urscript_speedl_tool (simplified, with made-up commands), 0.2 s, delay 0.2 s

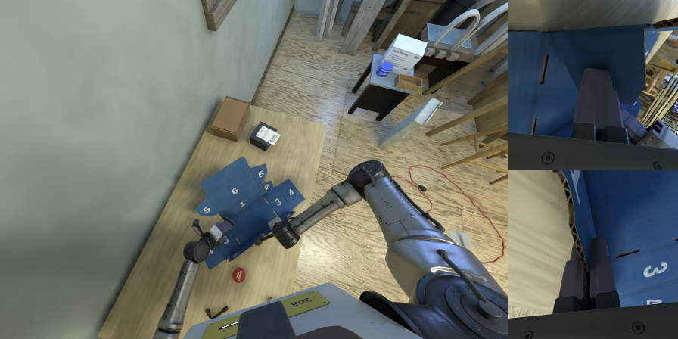R 95 818 36, -11 98 18, -56 -21 80, 2. L -124 817 45, 54 62 57, 42 -79 45, 0. Base. Camera 875, 0 93 36, 100 0 0

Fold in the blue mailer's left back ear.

right: speedl(in_tool([0.000, 0.000, 0.000, 0.00, 0.00, 0.00]), a=5)
right: rq_move(255)
left: speedl(in_tool([0.013, -0.057, -0.120, 0.00, 0.00, 0.00]), a=5)
left: rq_move(255)
set_base([0.000, 0.000, 0.00])
